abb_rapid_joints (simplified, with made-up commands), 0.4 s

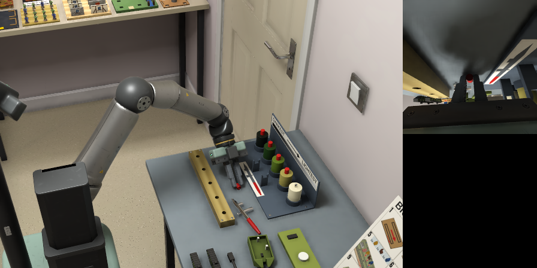R joints 71 33 2 98 -47 71 -51, 71 -520 18, -70 -8 -71, 11 -99 0, 13. Torso joints 336. Base. Camera -1084 -27 1241, 74 -24 -63, -30 -95 1
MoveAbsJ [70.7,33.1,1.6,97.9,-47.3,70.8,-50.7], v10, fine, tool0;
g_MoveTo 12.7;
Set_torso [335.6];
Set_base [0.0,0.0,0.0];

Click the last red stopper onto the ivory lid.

MoveAbsJ [76.6,32.5,2.4,90.3,-35.4,73.7,-54.6], v80, fine, tool0;
g_MoveTo 6.7;
Set_base [-0.2,0.0,0.0];
